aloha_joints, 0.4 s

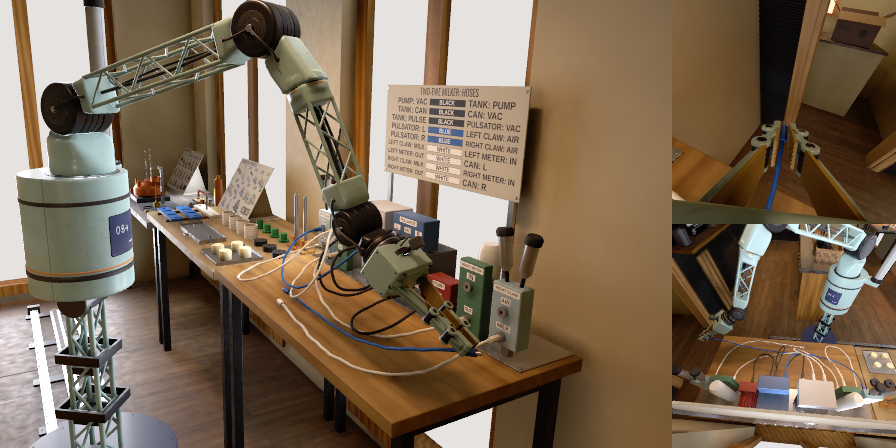R joints 19 69 87 26 -34 -13, 1071 -444 162, 68 -49 -54, -58 -81 1, 13. Torso joints 335. Base. Camera 947 -1480 639, -12 96 -24, 99 13 2
[0.329, 1.203, 1.513, 0.452, -0.598, -0.232, 0.08, 0.335, 0.000, 0.000, 0.000]

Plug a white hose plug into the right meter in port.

[0.390, 1.238, 1.325, 0.028, -0.459, -0.021, 0.00, 0.335, 0.000, 0.000, 0.000]
